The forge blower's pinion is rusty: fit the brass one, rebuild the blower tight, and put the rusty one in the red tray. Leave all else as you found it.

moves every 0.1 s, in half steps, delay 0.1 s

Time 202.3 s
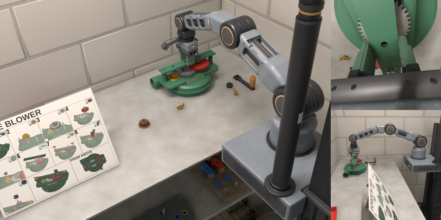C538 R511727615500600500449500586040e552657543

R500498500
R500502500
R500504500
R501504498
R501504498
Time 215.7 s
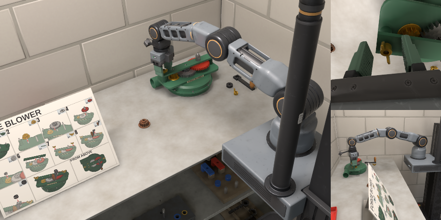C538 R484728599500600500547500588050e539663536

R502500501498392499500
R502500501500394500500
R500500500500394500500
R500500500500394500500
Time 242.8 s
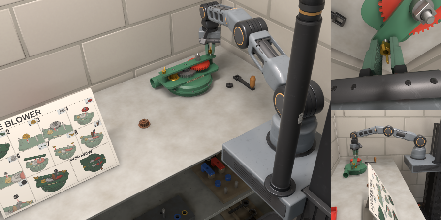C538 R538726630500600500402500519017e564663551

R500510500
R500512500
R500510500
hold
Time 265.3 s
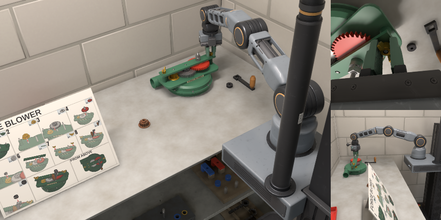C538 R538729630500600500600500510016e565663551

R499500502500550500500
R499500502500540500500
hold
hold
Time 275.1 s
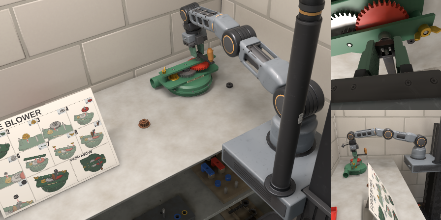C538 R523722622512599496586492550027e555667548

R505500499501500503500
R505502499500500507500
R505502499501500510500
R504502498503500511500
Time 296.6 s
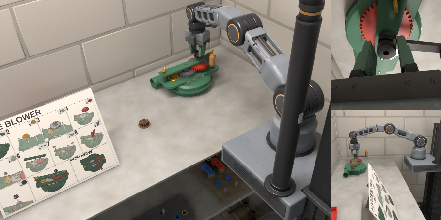C538 R523721622500600500587500451037e558657546

R500500500500394500500
R500500500500394500500
R500500500500394500500
R500500500500394500500
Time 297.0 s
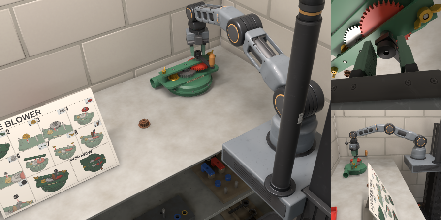C538 R523721622500600500596500527037e558657546

R500500500500394500500
R500500500500394500500
R500500500500394500500
R500500500500394500500
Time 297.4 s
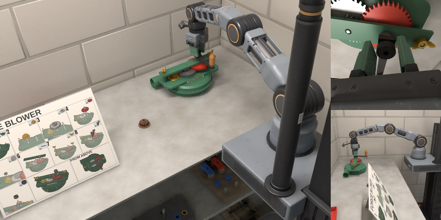C538 R523721622500600500549500587037e558656546

R500500500501392498500
R500500500501394498500
R500500500500394500500
R500500500498400499500
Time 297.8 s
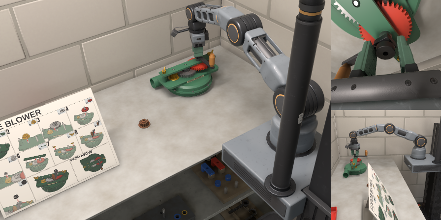C538 R523721622500600500472500596037e558656546

R500500500498438499500
R500500500500478500500
hold
R500500500500500500463
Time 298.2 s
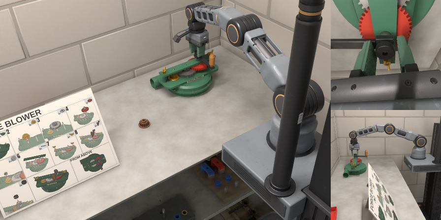C538 R523721622500600500439500579037e558656546

R500500500
hold
hold
hold
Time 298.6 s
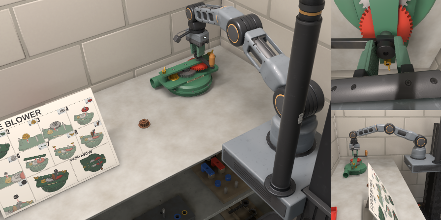C538 R523721622500600500438500579028e558657546

hold
R499500502502508501500
R499500502502544501500
R499500502502584501500
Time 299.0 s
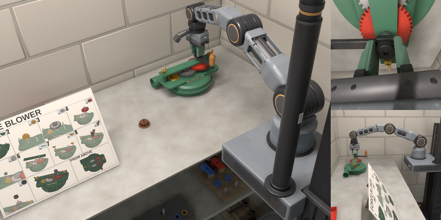C538 R523721622500600500449500586028e558656546

R499500502502604501500
R499500502502606501500
R499500502502606501500
R500500500502606501500
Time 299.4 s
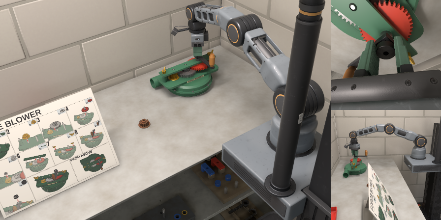C538 R523721622500600499524501597028e558657546

R500500500503606499500
R500500500503606499500
R500500500503606499500
R500500500501608498500
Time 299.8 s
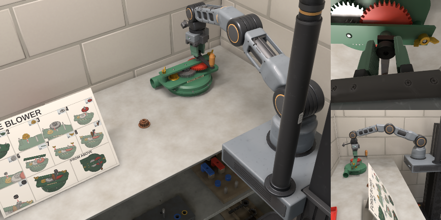C538 R523721622500600499586500552028e558657546

R500500500501608498500
R500500500503606499500
R500500500501606498500
R498500499501606498500
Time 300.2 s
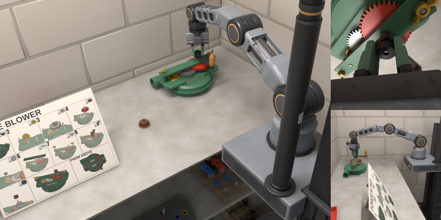C538 R523721622500600500597500475028e558657546

R498500499500606500500
R498500499500606500500
R498500499500606500500
R497500501500606500500
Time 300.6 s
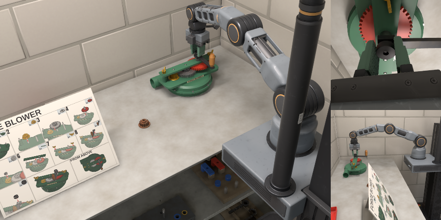C538 R523722622500600500552500414028e558656546

R497500501500608500500
R497500501500606500500
R497500501500606500500
R497500501500606500500
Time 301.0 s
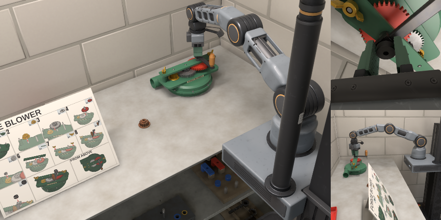C538 R523722622500600500476500403028e558656546

R497500501500608500500
R497500501502600501510
R497500501502562501509
R497500501500522500500
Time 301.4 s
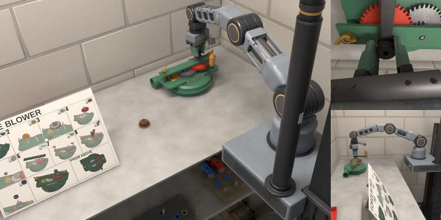C538 R523722622499600500421500438030e558656546

R499500502
hold
hold
hold
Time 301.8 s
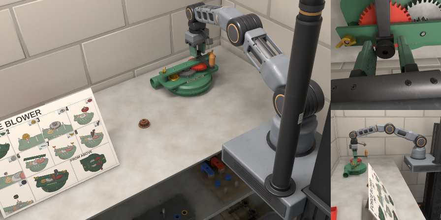C538 R523722622500600500420500440037e558656546

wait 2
R500500500500456500500
R500498500500412500500
R500498500500396500500
R500500500500396500500
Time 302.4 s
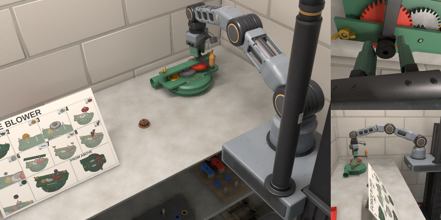C538 R523721622500600500451500413037e558656546

R500500500500392500500
R500500500498392499500
R500500500498394499500
R500502500500394500500
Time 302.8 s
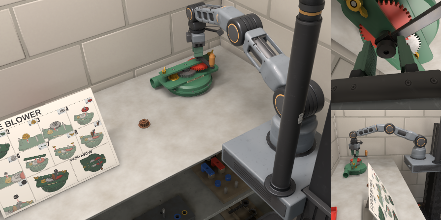C538 R523721622500600500527500404037e558657546

R500500500500394500500
R500498500500394500500
R500500500500394500500
R500500500500394500500
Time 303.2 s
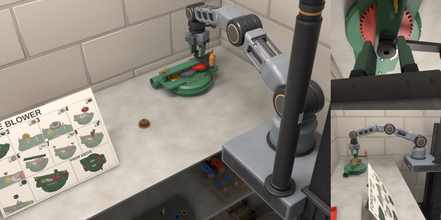C538 R523721622500600500587500451037e558657546

R501500498500394500500
R500500500500394500500
R500500500498394499500
R500500500498394499500
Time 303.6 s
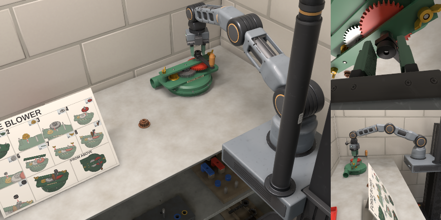C538 R523721622500600500596500527037e558657546

R500500500500394500500
R500500500500392500500
R500500500500392500500
R500500500500394500500
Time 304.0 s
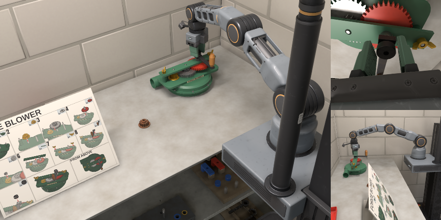C538 R523721622500600500548500588037e558657546

R500500500500394500500
R500500500500394500500
R500500500500394500500
R500500500500400500500
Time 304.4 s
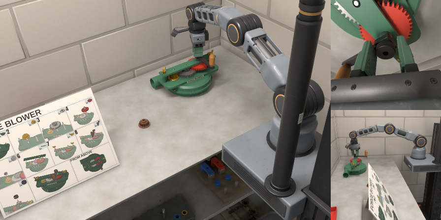C538 R523722622500600500472500596037e558657546

R500500500500438500500
R500500500500476500500
hold
R500498500500502500463
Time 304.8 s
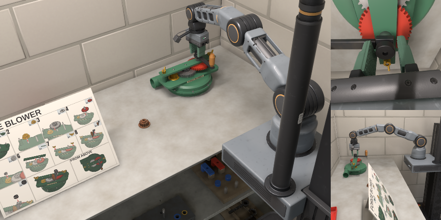C538 R523722622500600500438500579037e558656546

hold
R500500500
hold
hold
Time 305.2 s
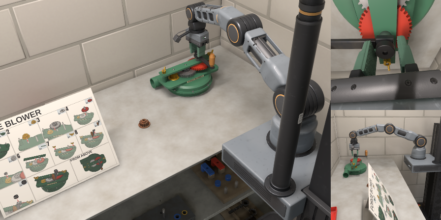C538 R523721622500600500439500579030e558656546

hold
R499500502500506500500
R499500502500542500500
R499502502503582499500
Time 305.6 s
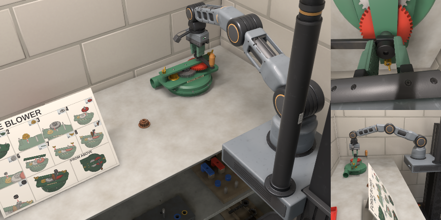C538 R523721622500600500443500582028e558657546

R499502502503602499500
R499502502500606500500
R500502500500606500500
R500502500502606501500
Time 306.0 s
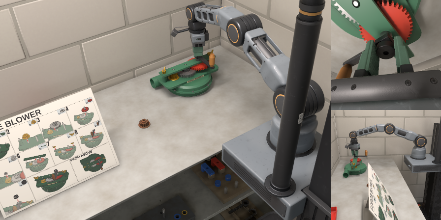C538 R523721622500600500513500599028e558657546

R500502500502606501500
R500502500500606500500
R500502500500606500500
R500502500501604498500
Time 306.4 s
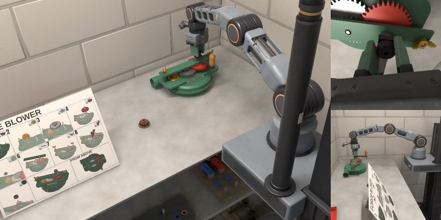C538 R523722622500600500579500561028e558657546

R500502500500604500500
R500502500500606500500
R498502499501606498500
R498502499501606498500
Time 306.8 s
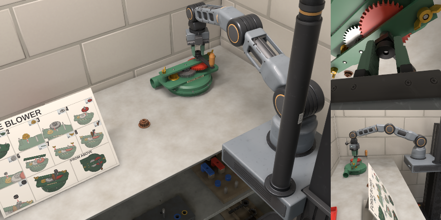C538 R523722622500600499599500488028e558657546

R498502499500606500500
R498502499500606500500
R498502499500604500500
R497502501500596500500
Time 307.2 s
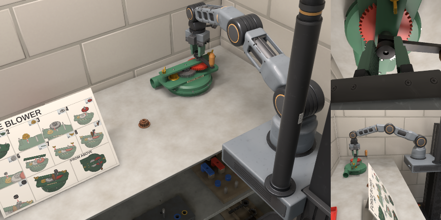C538 R523722622500600500562500422028e558656546

R497502501501562498500
R497502501500524500500
hold
hold
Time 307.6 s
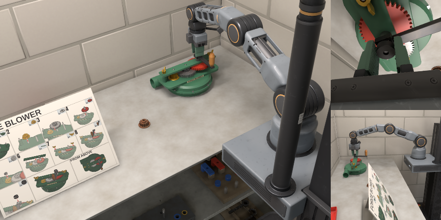C538 R523722622500600500529500404028e558657546

R497500501500514500500
R497500501500530500500
R497500501500536500500
R497500501500538500500
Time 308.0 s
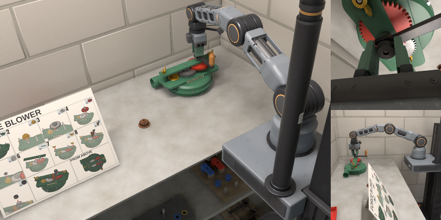C538 R523722622500600500516500401028e558657546

R497500501500538500500
R497500501500538500500
R497500501500538500500
R497500501500536500500
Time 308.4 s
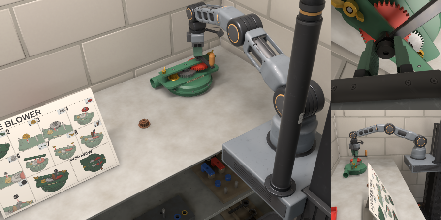C538 R523722622500600500489500401028e558657546

R497500501500528500500
R500500500500494500500
R500500500500486500500
hold
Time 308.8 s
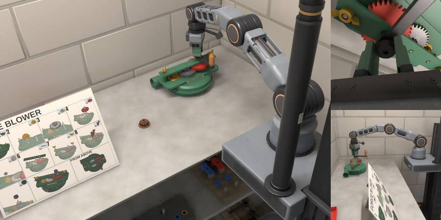C538 R523722622500600500482500402028e558657546

R500500500
hold
R500500500500498500520
hold
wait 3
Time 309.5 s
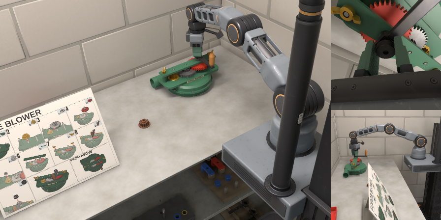C538 R523722622500600500483500402037e558657546

hold
hold
hold
R500496500
R500480500
